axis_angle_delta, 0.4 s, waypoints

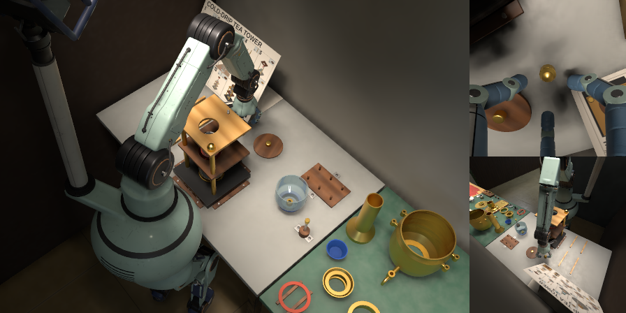R 467 -73 783, 0 0 -100, 98 17 0, 54, tips 0 -36 147, 30 17 147, -31 18 146. Base. Camera -583 -529 2256, 51 24 -83, 43 -90 1

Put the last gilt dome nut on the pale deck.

position: -0.4 0.4 -3.7; rotation: -0.05 -0.14 -0.99 0.2; gripper: 2.9; thumb: 0.0 1.4 0.0; index: -1.1 -0.6 0.0; middle: 1.0 -0.6 0.0
